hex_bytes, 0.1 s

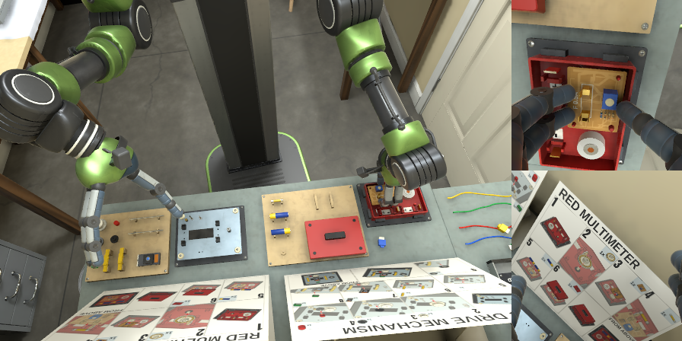R -233 488 165, 30 61 -74, -60 -48 -64, 126, tips 0 -75 146, 12 74 147, -12 74 147. L 253 805 361, 2 100 -6, -6 6 100, 36, tips 0 26 144, 12 -27 147, -12 -27 147. Base. Camera 845, -8 88 47, 100 10 0

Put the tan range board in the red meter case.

80080080080080080000080080080080080080080080080086A80578C85584173CA9C80080E801800800800800800800800800800
